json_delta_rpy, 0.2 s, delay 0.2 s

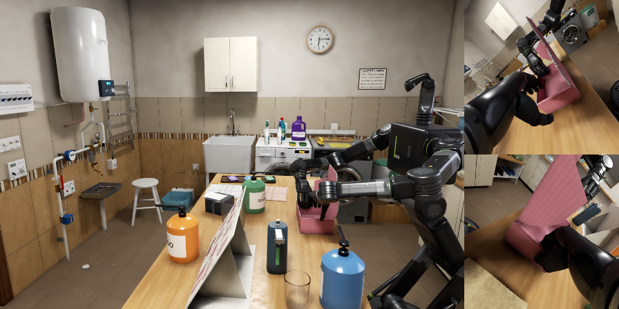R 485 -97 908, -1 14 -99, -5 99 14, 3, tips 17 38 124, 23 57 125, 4 55 125, -12 52 122, -27 53 108. L 502 166 993, -2 -34 -94, 7 94 -34, 64, tips 15 -7 125, 21 -87 126, 4 -86 125, -13 -87 122, -27 -89 109. Base. Camera 907 1391 1537, -3 -97 -23, -100 3 -1

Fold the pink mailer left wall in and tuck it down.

{"right": {"position": {"x": -0.2, "y": 0.4, "z": 0.2}, "grip": 0.00}, "left": {"position": {"x": -0.2, "y": 0.5, "z": 0.0}}, "base": {"forward": 0.8, "left": -13.3, "turn_left": 1.1}}
